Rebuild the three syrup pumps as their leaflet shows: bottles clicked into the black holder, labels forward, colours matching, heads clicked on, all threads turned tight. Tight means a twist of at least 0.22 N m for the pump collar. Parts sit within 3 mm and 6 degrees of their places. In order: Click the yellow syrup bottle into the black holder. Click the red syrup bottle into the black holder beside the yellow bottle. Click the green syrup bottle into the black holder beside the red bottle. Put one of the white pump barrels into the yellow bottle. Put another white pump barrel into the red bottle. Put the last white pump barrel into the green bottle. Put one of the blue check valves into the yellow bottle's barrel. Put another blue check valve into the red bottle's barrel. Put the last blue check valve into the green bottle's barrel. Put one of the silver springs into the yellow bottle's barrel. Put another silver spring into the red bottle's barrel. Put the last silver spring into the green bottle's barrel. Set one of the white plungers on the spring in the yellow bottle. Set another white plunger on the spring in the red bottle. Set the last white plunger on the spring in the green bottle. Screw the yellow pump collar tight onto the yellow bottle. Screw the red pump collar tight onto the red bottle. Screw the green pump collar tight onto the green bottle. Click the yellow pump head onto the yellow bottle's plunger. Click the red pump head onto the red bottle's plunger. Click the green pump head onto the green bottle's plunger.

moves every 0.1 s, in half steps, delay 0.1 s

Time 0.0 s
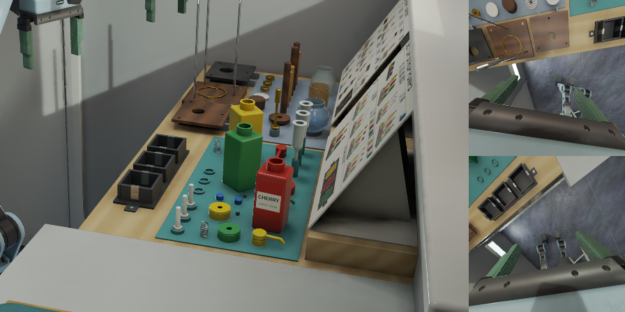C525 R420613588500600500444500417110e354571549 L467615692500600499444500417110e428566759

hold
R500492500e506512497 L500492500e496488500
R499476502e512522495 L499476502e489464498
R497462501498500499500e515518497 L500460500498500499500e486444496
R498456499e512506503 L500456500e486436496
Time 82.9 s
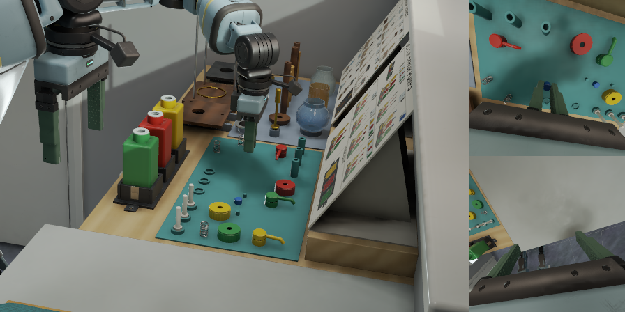C525 R453603475499600500471500404110e394572430 L517660606501600500480500402014e473588667

L400440486
L400440486e478472526
Re497494501 L400442486e479472520
L398446485e484474516
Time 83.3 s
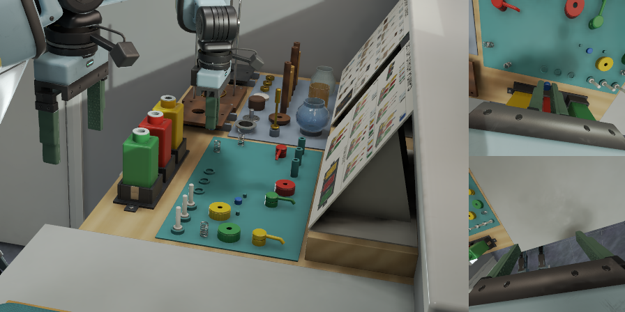C525 R453603475499600500471500404110e394571430 L494644603502600500480500402014e466581676

Re503506499 L400460489e488484509
L415470488499500502500e493482505
L433492492
L458500492
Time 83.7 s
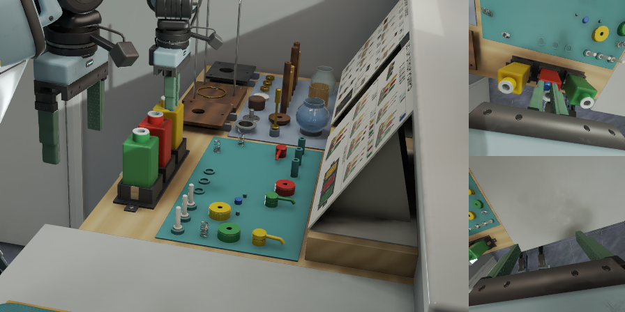C525 R453604475499600500471500404110e394572430 L476637600501600500480500402014e464578677

L479508497
hold
hold
hold
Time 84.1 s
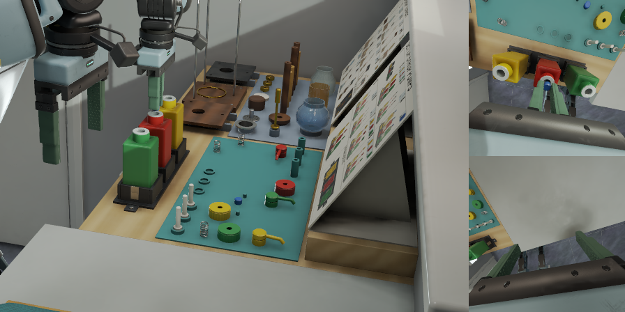C525 R453603475499600500471500404110e394572430 L470638600501600500480500402014e465578677

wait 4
L500502500
L500506500
L500508500
L498510499
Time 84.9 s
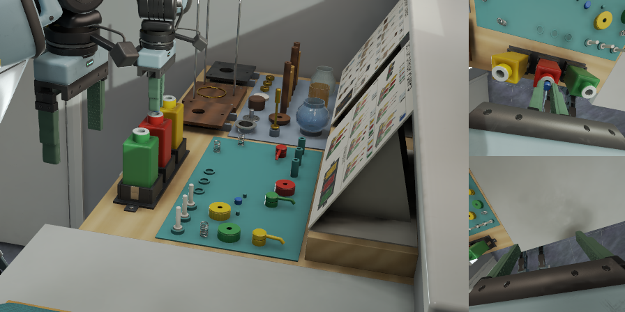C525 R453603475499600500471500404110e394572430 L470639600501600500480500402014e465578677

L498510499
L500510500
L500508500
hold
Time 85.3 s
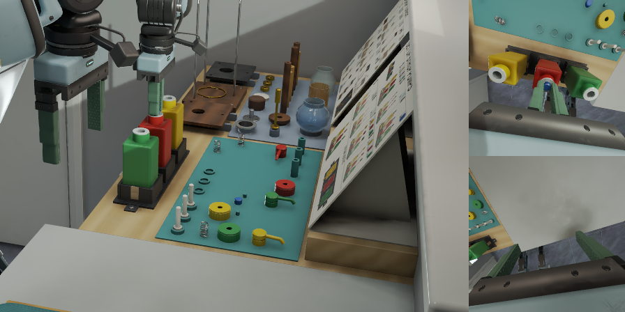C525 R453603475499600500471500404110e394572430 L470641599501600500480500402014e465580677

L500500500
hold
hold
L500500500500500500512
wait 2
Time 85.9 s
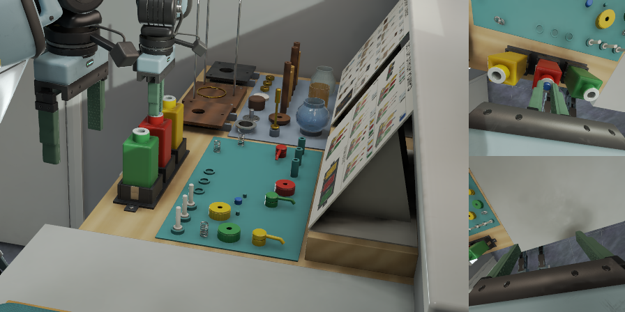C525 R453603475499600500471500404110e394572430 L470641599501600500480500402026e465580677

hold
L500492500
L503480499
L510470494500496500500
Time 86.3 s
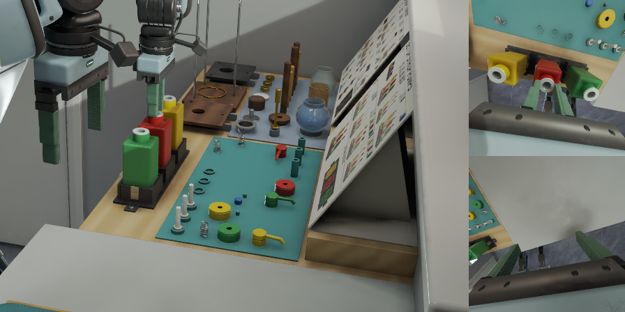C525 R453603475499600500471500404110e394572430 L470640599501600500480500402026e465579677

L521468487500488500500
L541482477500478500504
L559508465500470500500e526488459
L573536457500464500500
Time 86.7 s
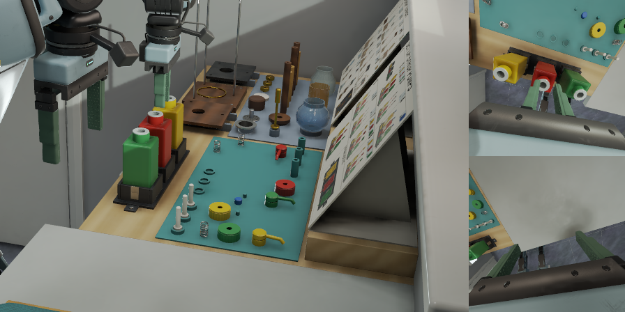C525 R453603475499600500471500404110e394572430 L476635596500600500492500400030e468576671

L578552453500462500500
L578562453500460500500
L578566453500460500500
L577566454499460497500e531524437
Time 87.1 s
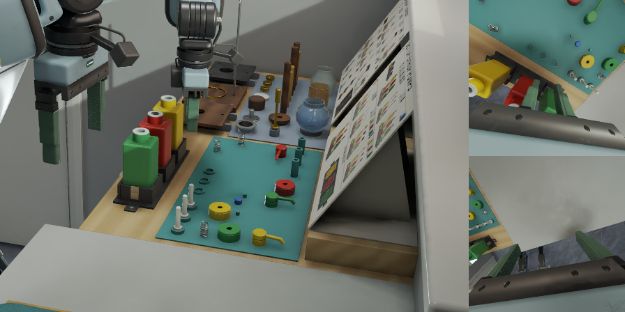C525 R453603475499600500471500404110e394572430 L491645587500600500517500401030e474579662

L580566454499460497500
L573564457499464497500
L563562462500468500500
L548554472500476500500
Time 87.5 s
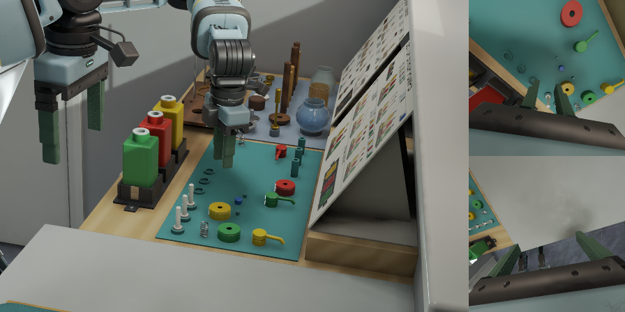C525 R453603475499600500471500404110e394572430 L507658577500600500545500410030e481586648

L529540482498486499500
L514522492499494497500
L504508498
hold
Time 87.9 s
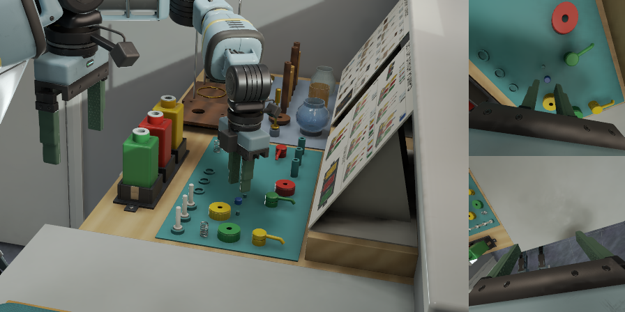C525 R453603475499600500471500404110e394572430 L514667573500600500555500417030e483591640

L500502500
hold
L500506500
L500516500
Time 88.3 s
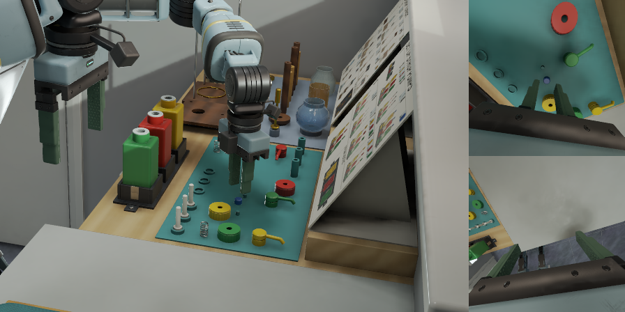C525 R453603475499600500471500404110e394572430 L514668573500600500555500417030e483591640

L500524500500498500500
L500528500e501508494
L500526500
L500520500
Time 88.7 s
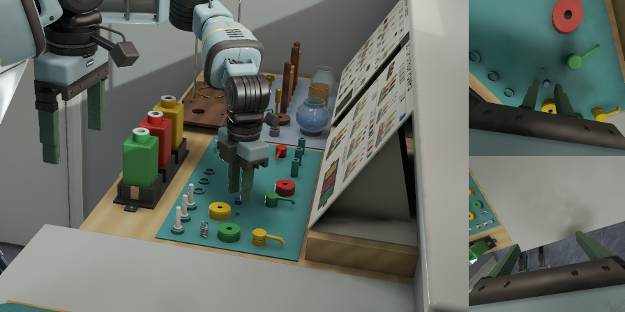C525 R453603475499600500471500404110e394572430 L514673573500600500556500417030e483593639

L500512500500500500477
L500506500
hold
hold
